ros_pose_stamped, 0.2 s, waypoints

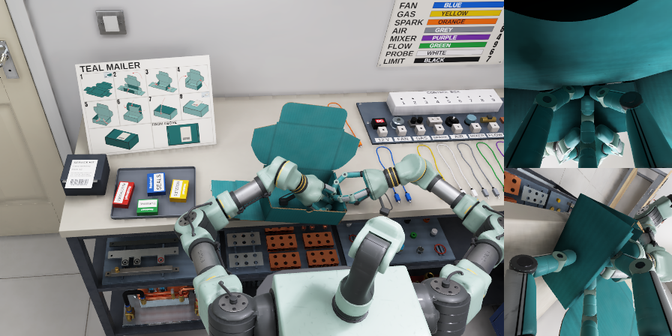R 511 -138 879, 1 90 -43, -1 43 90, 29, tips 0 -26 143, 17 13 144, -16 13 144. L 515 -116 845, 10 -70 -71, 89 38 -24, 5, tips 0 11 147, 11 -8 148, -5 -4 143. Base. Camera -382 265 1977, 68 -10 -73, -10 -99 4
right_pose: {position: {x: 0.5114, y: -0.1376, z: 0.8786}, orientation: {x: -0.002, y: 0.847, z: 0.532, w: 0.007}}
right_gripper: {position: 0.0293}
right_thumb: {thumb_x: 0.0000, thumb_y: -0.0262, thumb_z: 0.1427}
right_index: {index_x: 0.0165, index_y: 0.0130, index_z: 0.1445}
right_middle: {middle_x: -0.0160, middle_y: 0.0131, middle_z: 0.1444}
left_pose: {position: {x: 0.5148, y: -0.1159, z: 0.8453}, orientation: {x: 0.472, y: 0.795, z: -0.297, w: 0.240}}
left_gripper: {position: 0.0049}
left_thumb: {thumb_x: 0.0000, thumb_y: 0.0112, thumb_z: 0.1465}
left_index: {index_x: 0.0110, index_y: -0.0078, index_z: 0.1478}
left_middle: {middle_x: -0.0054, middle_y: -0.0038, middle_z: 0.1434}
base: {forward: 0.0000, left: 0.0000, turn_left: 0.000}

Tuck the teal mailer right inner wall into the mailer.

right_pose: {position: {x: 0.5089, y: -0.1236, z: 0.8701}, orientation: {x: -0.005, y: 0.838, z: 0.545, w: -0.001}}
right_gripper: {position: 0.0266}
right_thumb: {thumb_x: 0.0000, thumb_y: -0.0261, thumb_z: 0.1452}
right_index: {index_x: 0.0167, index_y: 0.0095, index_z: 0.1437}
right_middle: {middle_x: -0.0157, middle_y: 0.0091, middle_z: 0.1438}
left_pose: {position: {x: 0.5112, y: -0.1257, z: 0.8324}, orientation: {x: 0.475, y: 0.795, z: -0.296, w: 0.235}}
left_gripper: {position: 0.0336}
left_index: {index_x: 0.0122, index_y: -0.0082, index_z: 0.1486}
left_middle: {middle_x: -0.0424, middle_y: -0.0248, middle_z: 0.1534}
base: {forward: 0.0000, left: -0.0001, turn_left: 0.000}
